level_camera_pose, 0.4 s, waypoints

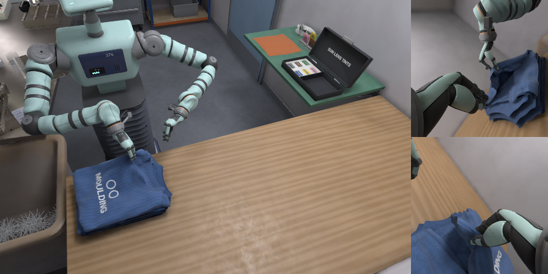R -268 827 609, 12 98 -17, 57 -20 -80, 1, tips 13 30 106, 18 44 106, 4 44 107. L -145 839 719, -27 77 -58, 32 64 70, 0, tips 12 -35 103, 19 -41 105, 3 -40 105. Base. Camera 985, 2 75 66, 100 -3 0
R433707402512598483557480420001t500500500i500500500m500500500 L464710430473577442532564570000t500500500i500500500m500500500 B500500500

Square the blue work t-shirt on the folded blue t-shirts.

R433706402512598483557479420000t506543474i497473484m500483489 Lt500499499
